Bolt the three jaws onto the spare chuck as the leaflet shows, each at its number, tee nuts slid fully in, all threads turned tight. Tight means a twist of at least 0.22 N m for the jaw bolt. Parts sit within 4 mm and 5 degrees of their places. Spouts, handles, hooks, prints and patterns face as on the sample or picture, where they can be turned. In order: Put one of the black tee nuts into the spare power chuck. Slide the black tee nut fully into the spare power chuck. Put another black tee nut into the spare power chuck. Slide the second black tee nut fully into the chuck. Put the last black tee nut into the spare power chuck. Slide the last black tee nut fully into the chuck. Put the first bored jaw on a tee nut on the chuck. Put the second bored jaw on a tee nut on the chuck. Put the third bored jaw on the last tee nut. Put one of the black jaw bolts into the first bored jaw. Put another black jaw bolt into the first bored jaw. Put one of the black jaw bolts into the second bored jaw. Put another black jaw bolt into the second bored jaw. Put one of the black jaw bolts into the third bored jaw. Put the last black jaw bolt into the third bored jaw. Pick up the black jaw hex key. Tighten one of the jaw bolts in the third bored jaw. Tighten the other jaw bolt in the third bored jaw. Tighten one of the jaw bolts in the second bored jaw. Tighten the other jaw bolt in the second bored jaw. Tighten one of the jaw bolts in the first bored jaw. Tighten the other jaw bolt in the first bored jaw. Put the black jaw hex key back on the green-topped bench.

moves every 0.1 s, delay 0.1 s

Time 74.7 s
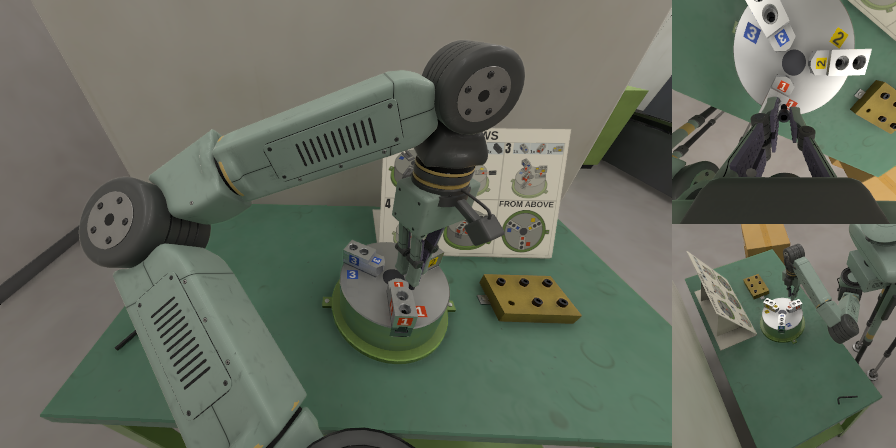C539 R530576310501600501590499543013e446549300

hold
hold
R500500500
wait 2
R499502500
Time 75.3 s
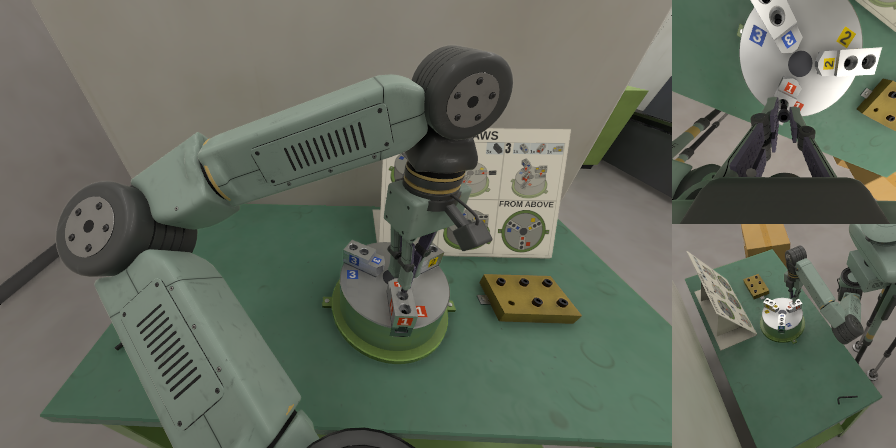C539 R528577309500600500591500542013e445549298

R499505500499501500500
R499509499
R499513499
R499515500
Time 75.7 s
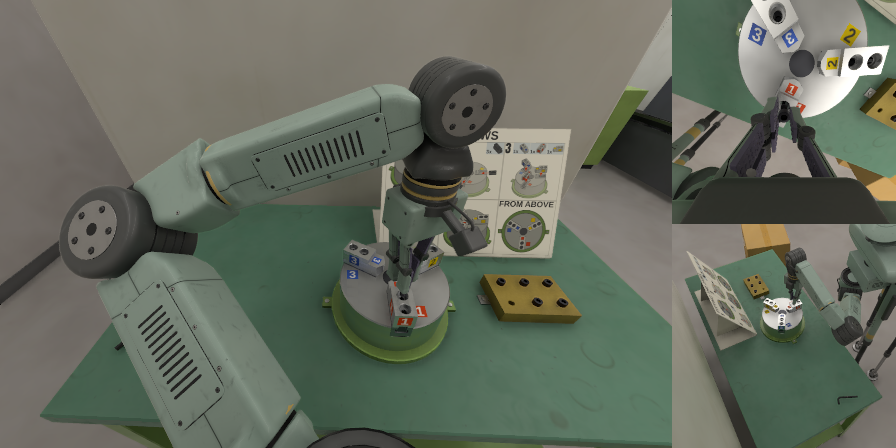C539 R528581309500600500591500541013e444551299

R500514500e495499494
R501512500e495492490
R500509500e496492491
R500506500e496497495
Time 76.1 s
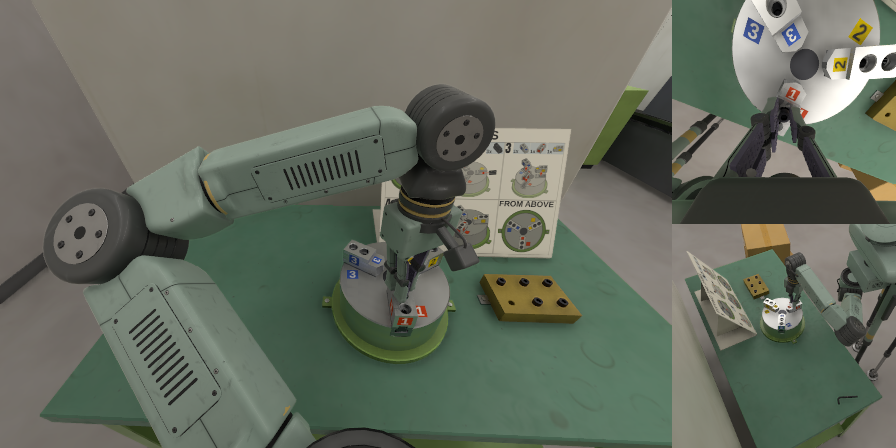C539 R528585309500600500591500541013e442550297

R500504500
hold
hold
R500500500500500500510
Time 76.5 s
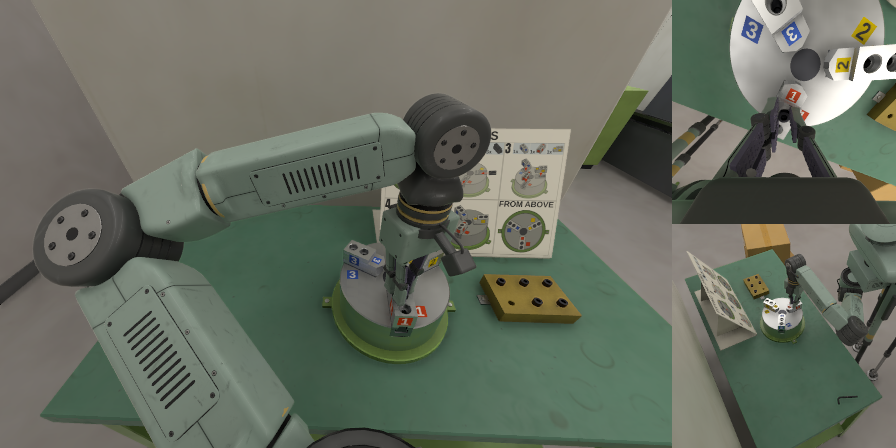C539 R528587309500600500591500541014e441549295

R500500500500500500507
hold
hold
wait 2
R500496500
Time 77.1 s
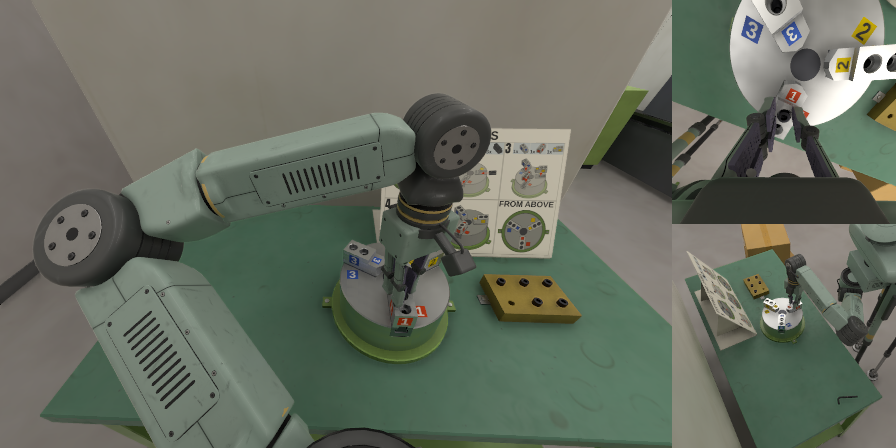C539 R528587309500600500591500541021e441550295

R501491500
R505488502500501500500
R511487504500502500500
R521491508500504500500
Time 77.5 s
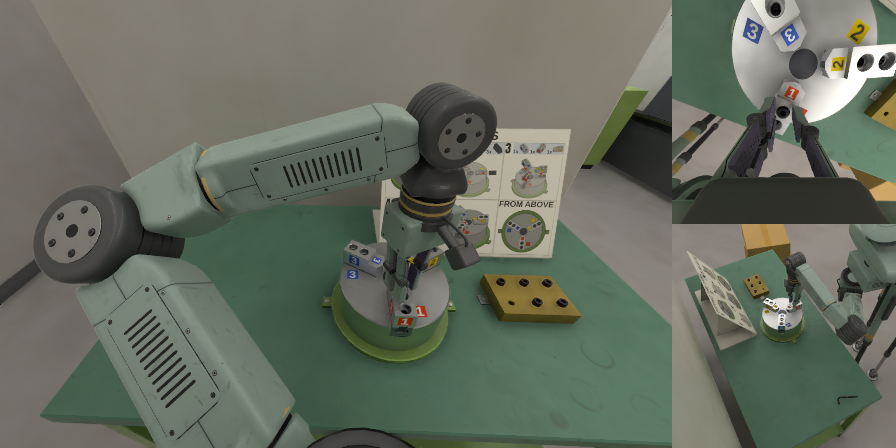C539 R528584310500600500592500540021e443548296

R531496511500506500507
R543499515500509500500
R549502518500510500500
R553507519500511500500
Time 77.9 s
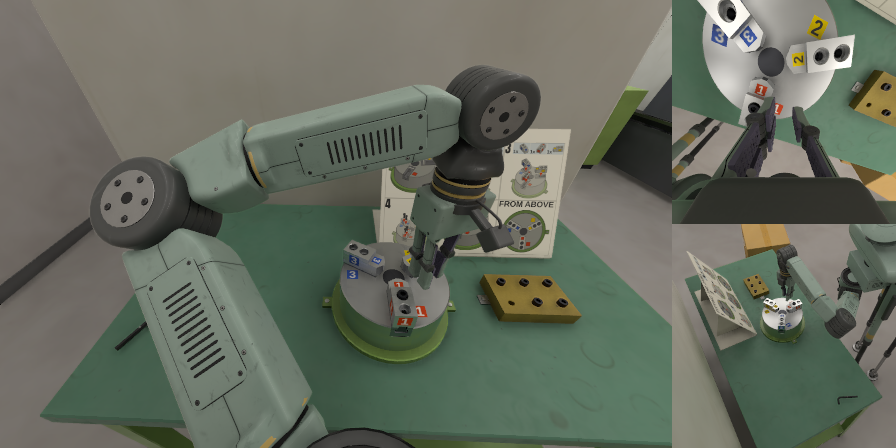C539 R541581314500600499595500532024e455544304

R553513519501511499500
R554519519501511499500e548503523
R553525519501510499500
R553530519501510499500
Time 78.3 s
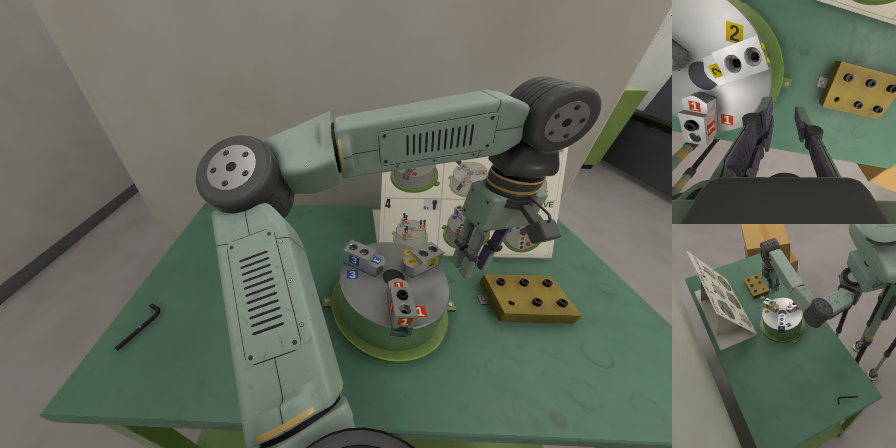C539 R564586322499600499599501516028e476544316

R550533518501510499500
R543530515501509499500
R534525512501507499500
R524518509501505499500
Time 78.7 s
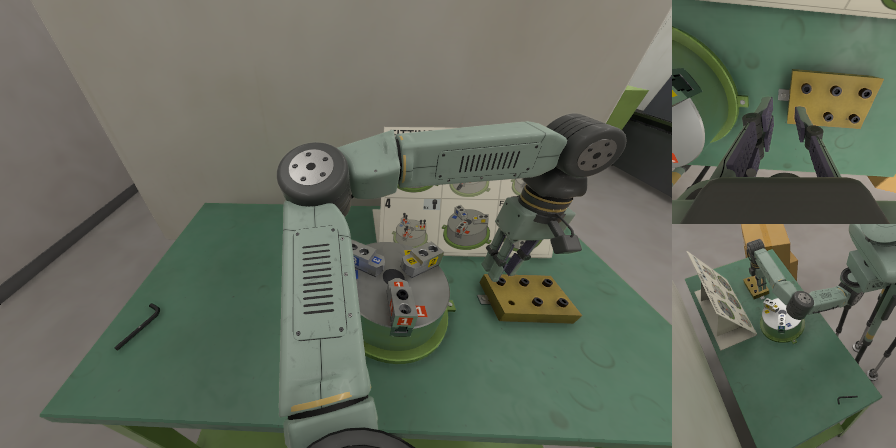C539 R585599329499600499600501502028e496550323

R514511505500503499500
R506505502
hold
R500500500501500500500
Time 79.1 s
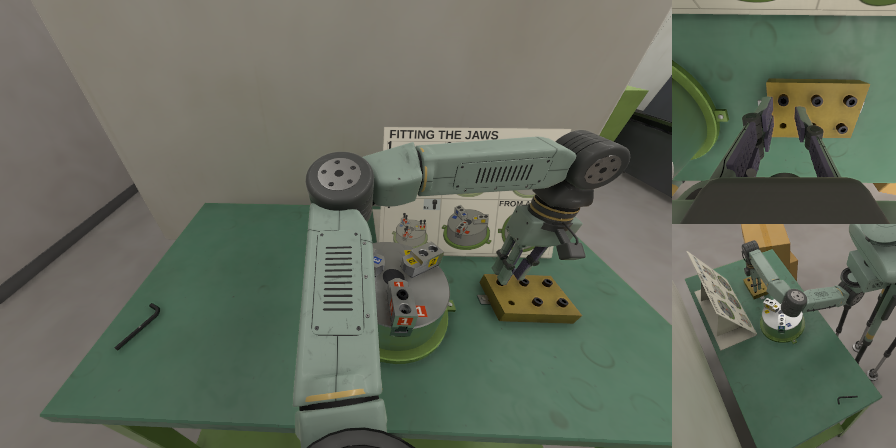C539 R592604332500600499600500497028e503553325

hold
hold
R499502501
R499505501
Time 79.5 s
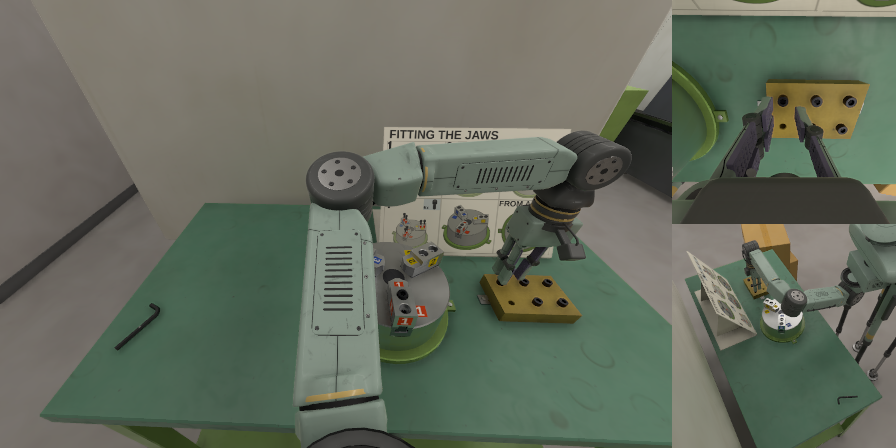C539 R592604332500600500600500497028e503553325

R499510500500501499500
R499514500
R500512500
R500508500500500500482
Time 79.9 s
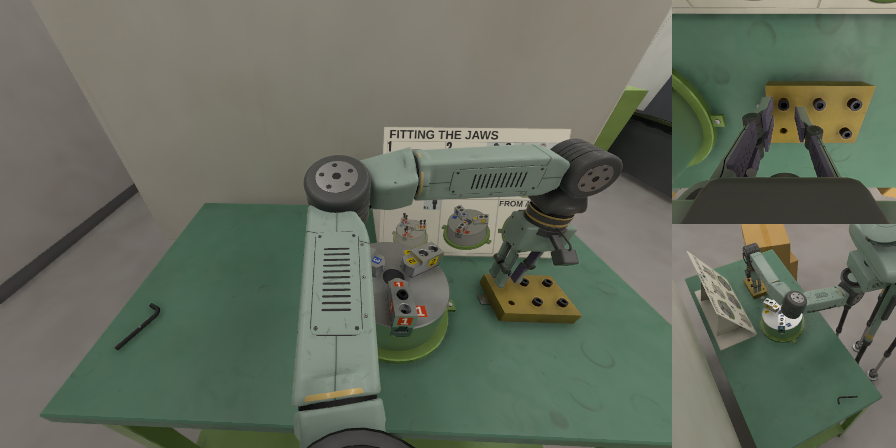C539 R592609332500600500600500496028e501556326

R500504500
hold
hold
R500500500
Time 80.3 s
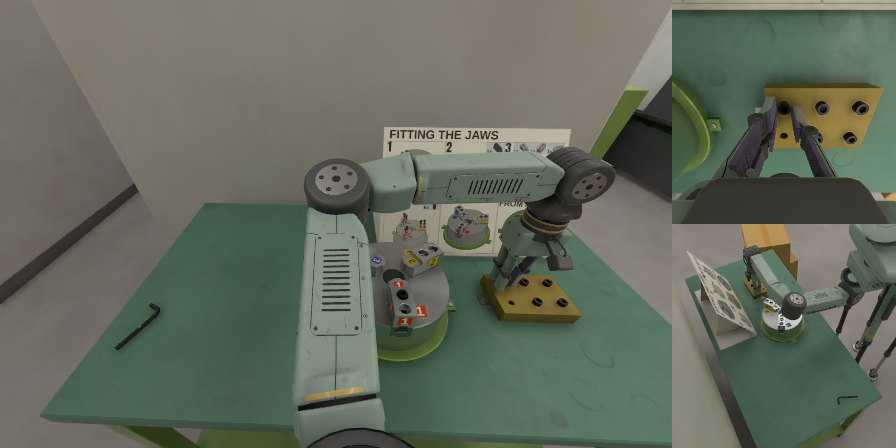C539 R592610332501600500600499496014e501556326

R500500500500500500494
hold
hold
R500493500500500500504
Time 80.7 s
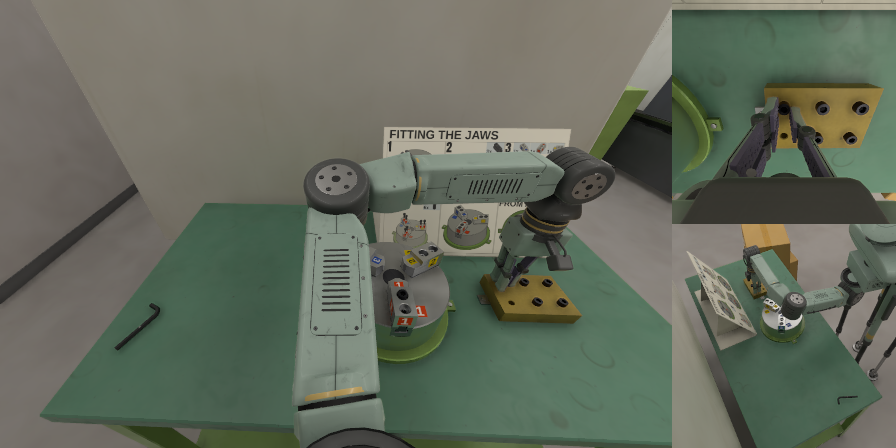C539 R592610332501600500600500496013e501556326

R500484500
R500470500
R499460499
R495453497500499500500
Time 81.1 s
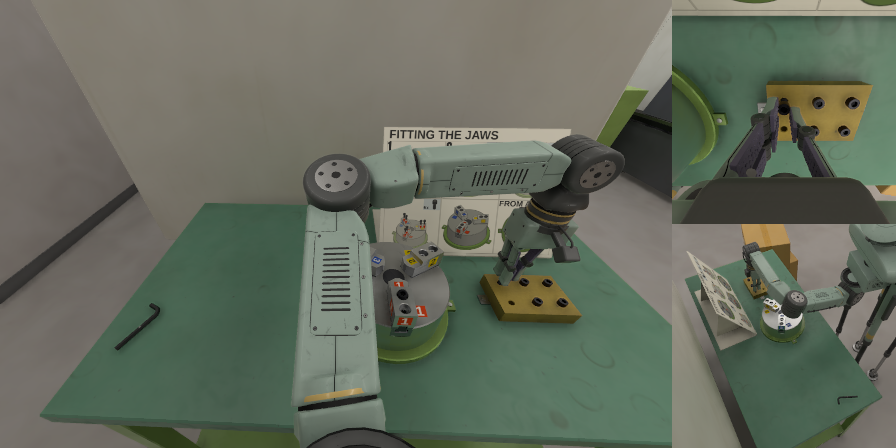C539 R591604332501600500600499496013e502553325

R489450494500497500500
R479450490500495501500
R469451485500494501500
R459456479500492500500
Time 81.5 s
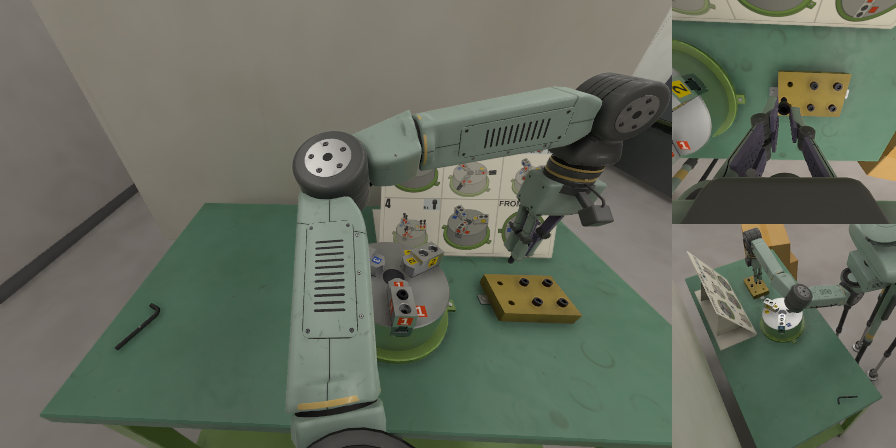C539 R585580329501600501600499502013e496541319

R452463475499490500500e458479480
R449473474499489501500
R448483474499489501500
R448493474499489501500
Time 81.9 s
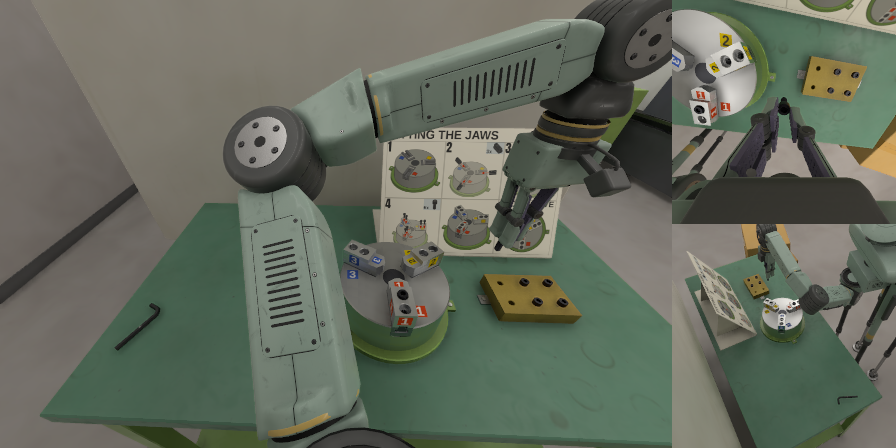C539 R565565318501600501599499516013e476534311

R447500474499489501500
R449510474499490501500
R451518475499490501500
R458524479499491501500e457517478
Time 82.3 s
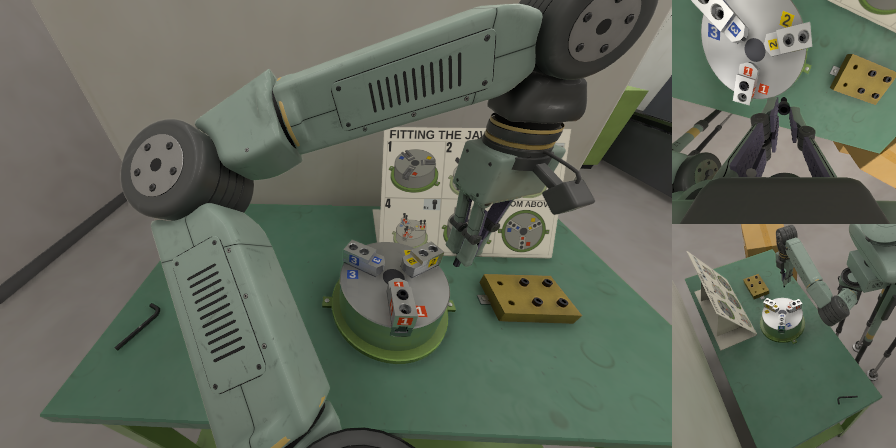C539 R545566309501600501596499529013e460537304

R465526483499492501500e464517480
R476520488499495501500e475514486
R486512493499497500500e485510491
R494506497
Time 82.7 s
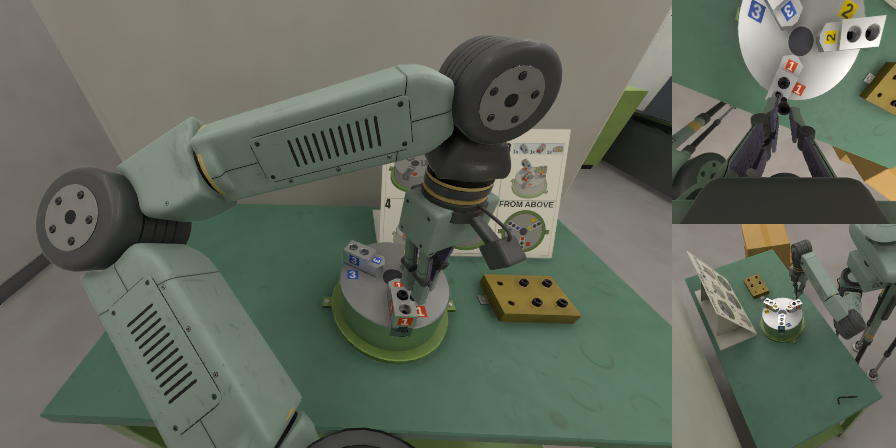C539 R530575301500600501592499540013e445544295

hold
hold
hold
hold
R500502500
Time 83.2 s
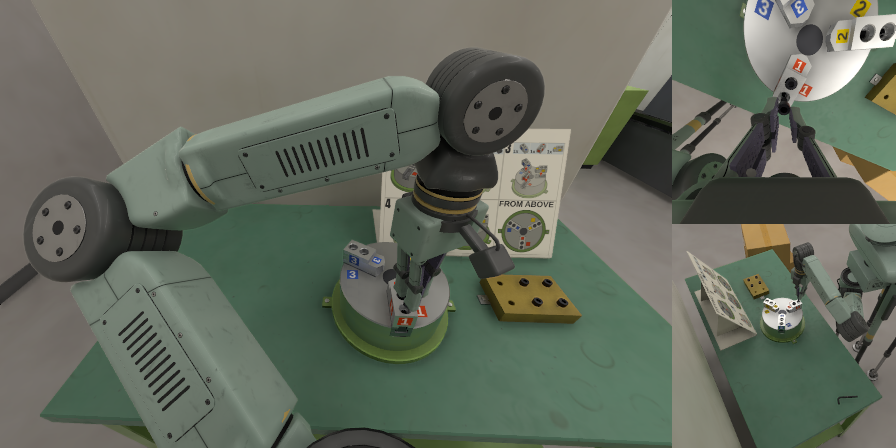C539 R529577300500600500591500541013e443545294

R500505500
R501510500
R501513500
R500515500
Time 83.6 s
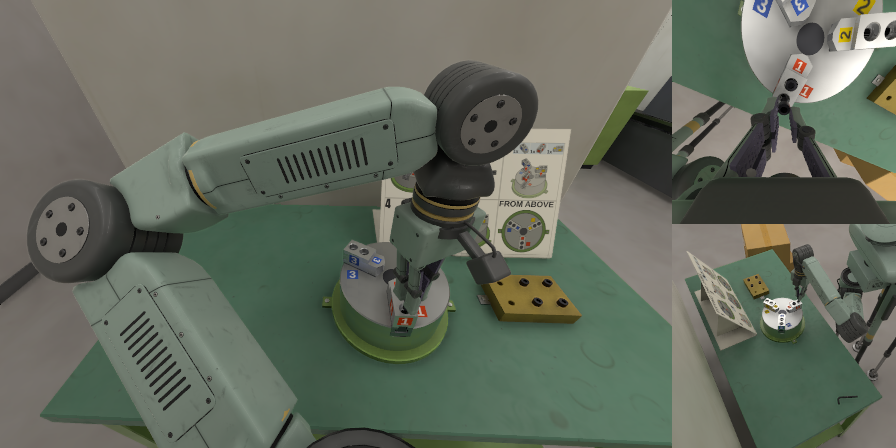C539 R529580300500600500591500541013e443546295

R499515500
R500512500
R500509500
R500506500
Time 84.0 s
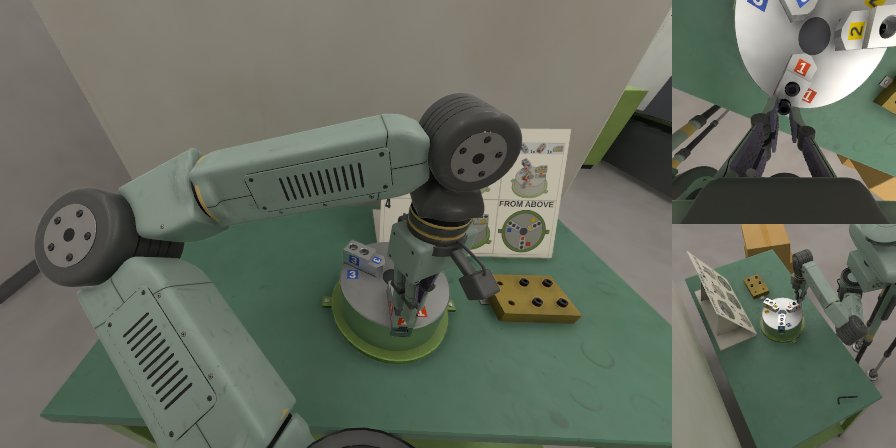C539 R529585300500600500591500541013e442549295

R500504500
R500502500
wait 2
R500501500500500500510
R500501500500500500507
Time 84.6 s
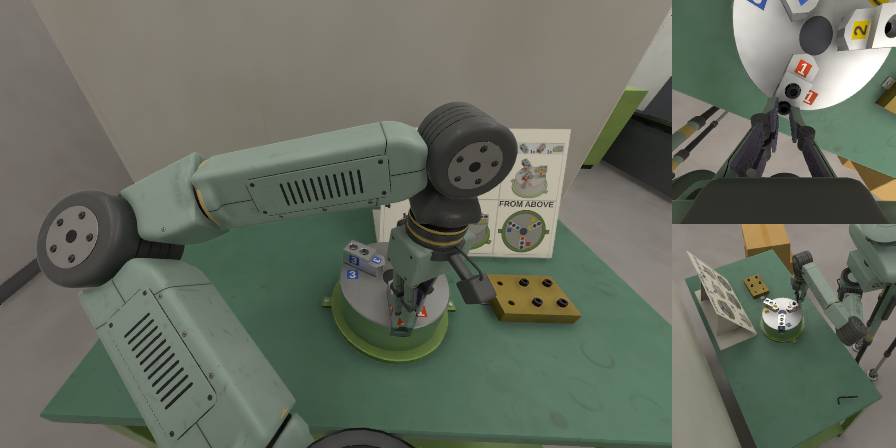C539 R529587300500600500591500541013e442550296

hold
hold
hold
hold
R500496500
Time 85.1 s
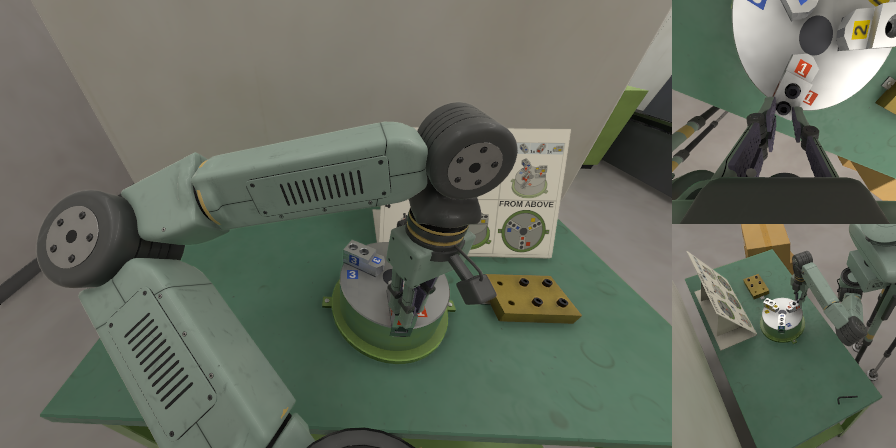C539 R529587300500600500591500541021e442550296

R501492500
R505488501500501500500
R511487503500502500500
R521490506500503500500e520485511
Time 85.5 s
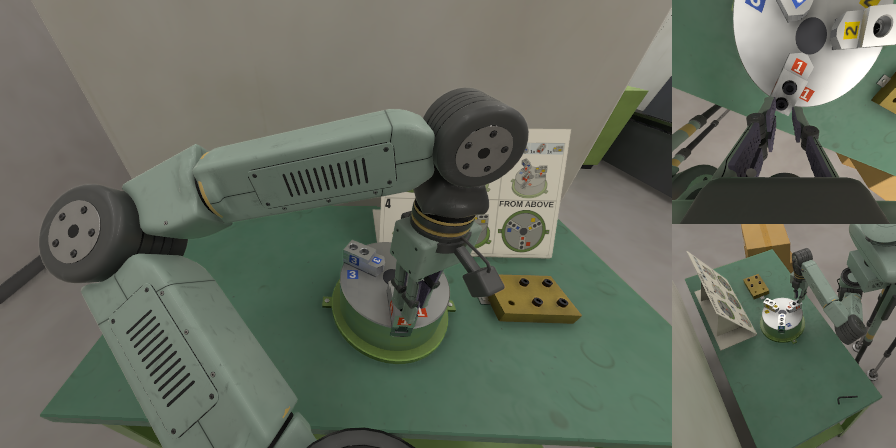C539 R530583301500600500592500540021e443548296

R532495509500505500507e529484517
R542498512500507500500e539485524
R549500515500509500500e545487526
R551502515500509500500e550499532
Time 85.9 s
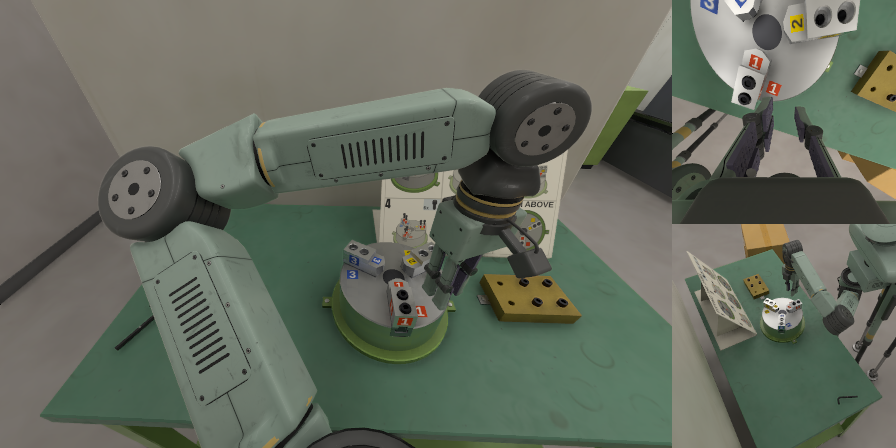C539 R545581305500600500595500532028e455542303

R553505515500509499500e553511535
R553511516500509499500e552511529
R553515516501509499500
R553520515501510499500
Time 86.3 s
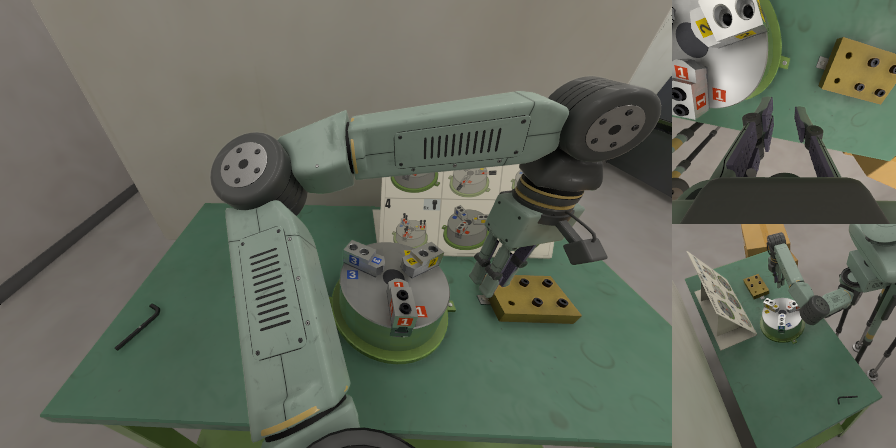C539 R570585312499600499598501517028e483544318

R553525515501510499500
R552529515500509499500
R550531515500508499500
R542528513501507499500
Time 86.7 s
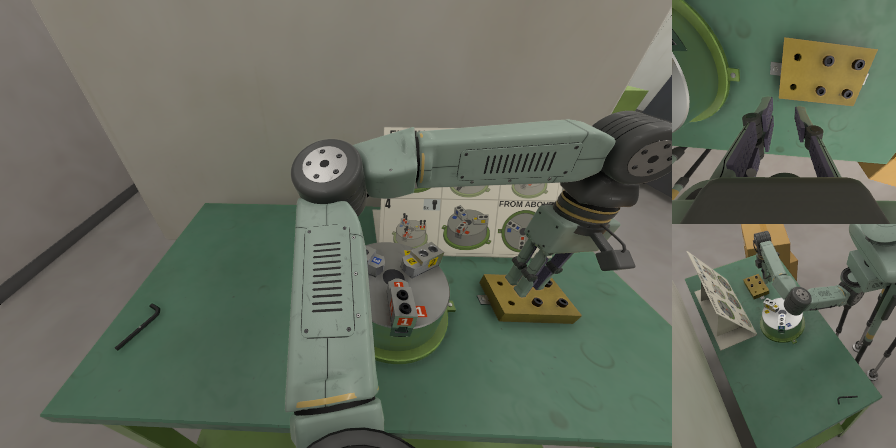C539 R590595318499600499600501505028e499548323

R534523510501506499500
R522515506501504499500
R514510504500503499500
hold
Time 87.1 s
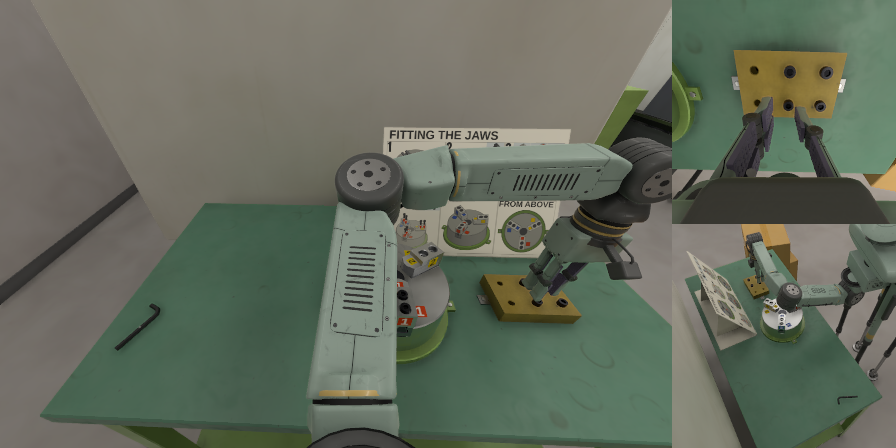C539 R603604322499600500600501497028e514554325

R502501501
hold
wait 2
R500503500
R501506500501500500500
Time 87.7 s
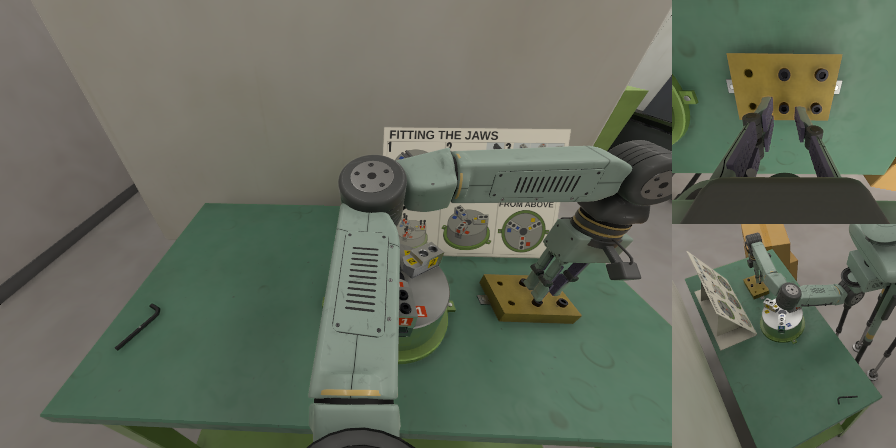C539 R604604322500600500600500497028e514554325

R501511500
R500514500
R500513500
R500508500500500500482
